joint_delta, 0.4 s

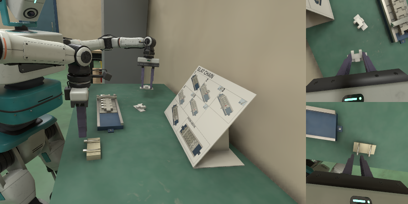R joints 112 34 -105 113 -75 81 -136, 396 -119 65, 0 0 -100, 52 -86 0, 24. L joints 108 75 -101 86 -75 91 -60, 459 445 86, 7 -20 -98, -95 -31 0, 41. Torso joints 349. Base. Camera 743 -598 418, -20 91 -37, 96 25 9

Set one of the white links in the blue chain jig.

R500501500501499499501500 L495443499563541532262490 B500500500
